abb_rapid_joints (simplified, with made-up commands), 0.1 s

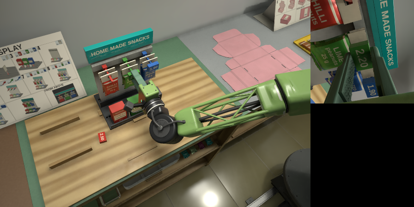R joints -15 60 62 -108 70 36, 1221 78 263, 65 -75 6, -4 5 100, 27. Torso joints 554. Base. Camera 1066 561 806, 8 -57 -82, -98 -21 5
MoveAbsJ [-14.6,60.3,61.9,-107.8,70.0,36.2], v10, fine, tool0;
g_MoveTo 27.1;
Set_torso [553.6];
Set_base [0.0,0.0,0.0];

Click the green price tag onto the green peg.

MoveAbsJ [-14.1,60.6,61.1,-108.0,69.4,35.7], v80, fine, tool0;
g_MoveTo 15.5;
